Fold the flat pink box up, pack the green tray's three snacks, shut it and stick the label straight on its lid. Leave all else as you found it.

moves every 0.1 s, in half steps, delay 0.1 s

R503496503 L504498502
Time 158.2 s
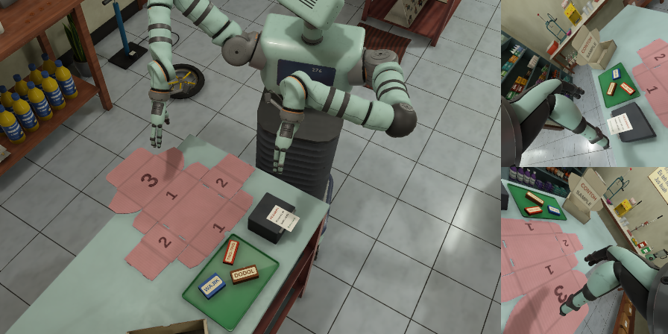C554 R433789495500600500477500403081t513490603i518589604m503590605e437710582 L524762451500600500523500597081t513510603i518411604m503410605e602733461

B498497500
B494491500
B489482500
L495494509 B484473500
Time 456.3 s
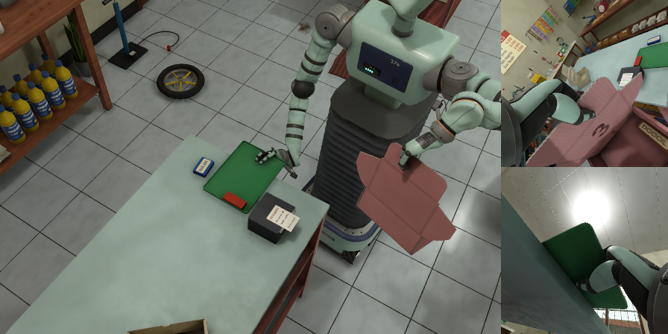C554 R513845508422492438501401512005t509531604i519548606m500550606e556828590 L604747434492600496590509543000t514467604i518457606m504457604e699727454

Rt503483501i499515500m501513500 Lt501482492i499511495m500503498
Rt503481501i499518500m501515500 Li499509496
Rm502513500
R500498503
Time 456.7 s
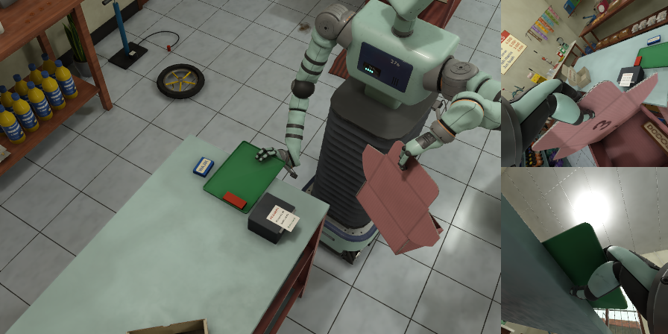C554 R513845508422492438501401512042t512512605i518567606m502566606e556828590 L604747434492600496590509543000t513467604i519457606m504455604e699727454

hold
Rm501501500
hold
hold
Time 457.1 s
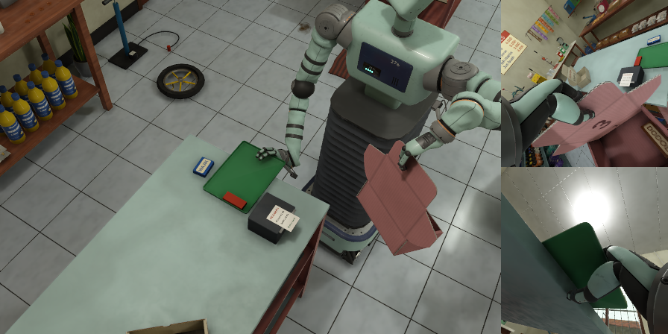C554 R512846508422492438501401512048t512509605i518569605m503570605e556828590 L604747434492600496590509543000t513467604i519457606m504455604e699727454

hold
hold
hold
R501496504 Lt503483493m500505498
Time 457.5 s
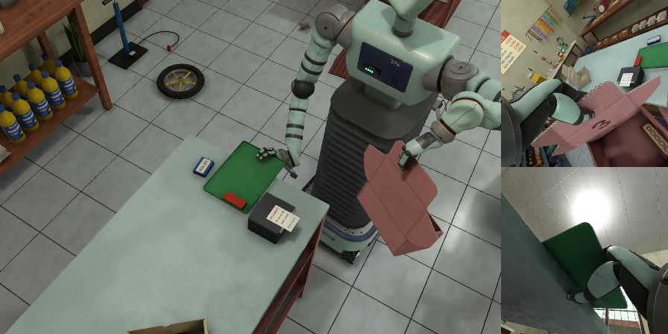C554 R512846508422492438501401512048t512509605i518569605m503570605e556828590 L604747434492600496590509543000t513467604i519457606m504455604e699727454

hold
hold
R503498507
R518498532
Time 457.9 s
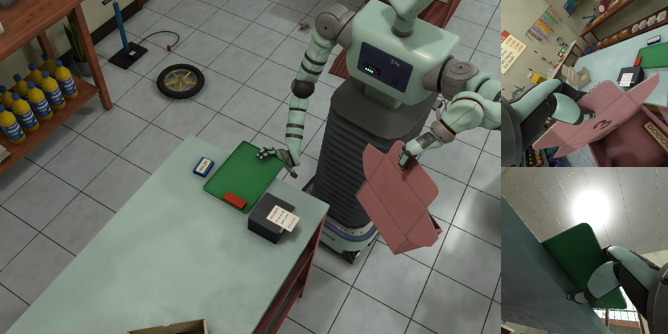C554 R513845508422492438501401512048t512509605i518569605m503570605e556828590 L604747434492600496590509543000t514467604i519457606m504455604e699727454

R535496559e513504561
R541494570e517502571
R541490570t500497500i499503500m500503500e521500568
R535474559t500492500i499509500m500508500e519496567
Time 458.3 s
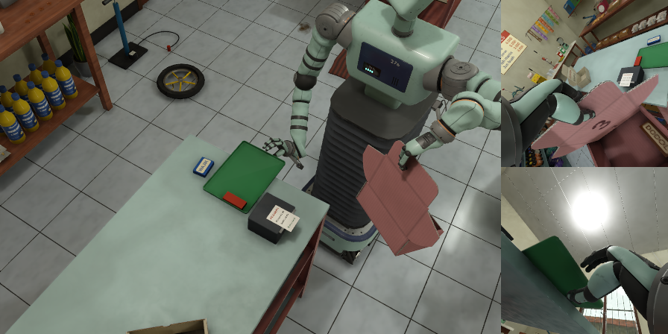C554 R521845522422493438500401512049t512508605i518570606m503571605e560828606 L604747434491600496590509543000t514467604i519457606m504455604e699727454

R528454547t500486500i500514500m500513500e512490565
R517438530t500483499i500516499m500517500e503488554
R507424515t500483495i500517495m500518496e494486543
R503418507t500487495i500512495m500513496
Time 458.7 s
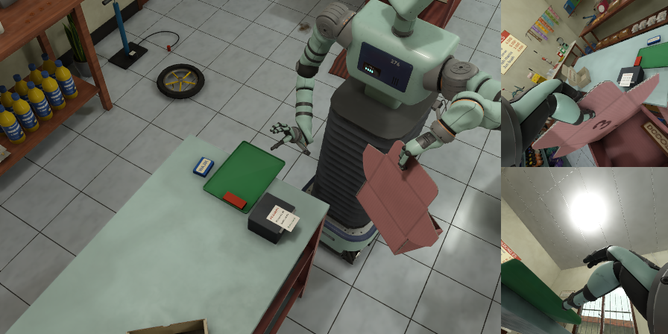C554 R526832529422493438500401512081t512491603i518588604m503589605e561825619 L604747434492600496590509543000t514467604i519457606m504455604e699727454

R502418506
R502418506
R502422506
R501450504
